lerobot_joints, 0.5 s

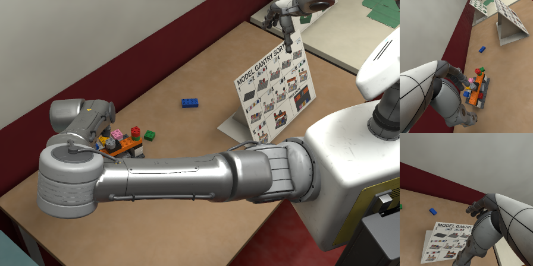R joints 92 50 -58 110 -110 97 -104, 560 -53 500, 0 0 -100, 100 0 0, 104, tips 9 -10 133, 25 112 135, 7 113 135, -11 113 131. L joints 31 108 -52 120 105 -27 -14, 501 500 304, 0 0 -100, -84 54 0, 59, tips 12 -13 134, 26 -88 135, 7 -88 135, -11 -44 71. Torso joints 928. Base. Camera -386 624 1306, 61 -30 -74, -37 -93 7
{"right_j1.pos": 91.9, "right_j2.pos": 49.8, "right_j3.pos": -57.5, "right_j4.pos": 110.2, "right_j5.pos": -110.1, "right_j6.pos": 96.6, "right_j7.pos": -103.7, "right_grip.pos": 100, "right_thumb_x.pos": 8.8, "right_thumb_y.pos": -9.9, "right_thumb_z.pos": 133.1, "right_index_x.pos": 24.9, "right_index_y.pos": 112.2, "right_index_z.pos": 134.9, "right_middle_x.pos": 6.5, "right_middle_y.pos": 112.7, "right_middle_z.pos": 135.3, "right_ring_x.pos": -11.4, "right_ring_y.pos": 113.1, "right_ring_z.pos": 131.4, "left_j1.pos": 31.4, "left_j2.pos": 107.8, "left_j3.pos": -52.5, "left_j4.pos": 120.2, "left_j5.pos": 105.4, "left_j6.pos": -26.8, "left_j7.pos": -14.4, "left_grip.pos": 57, "left_thumb_x.pos": 12.4, "left_thumb_y.pos": -13.0, "left_thumb_z.pos": 134.0, "left_index_x.pos": 26.1, "left_index_y.pos": -88.3, "left_index_z.pos": 135.1, "left_middle_x.pos": 6.6, "left_middle_y.pos": -88.4, "left_middle_z.pos": 135.1, "left_ring_x.pos": -10.7, "left_ring_y.pos": -43.9, "left_ring_z.pos": 70.7, "t1.pos": 928.1, "forward.pos": 0.0, "left.pos": 0.0, "turn_left.pos": 0.0}

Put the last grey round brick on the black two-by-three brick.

{"done": true}
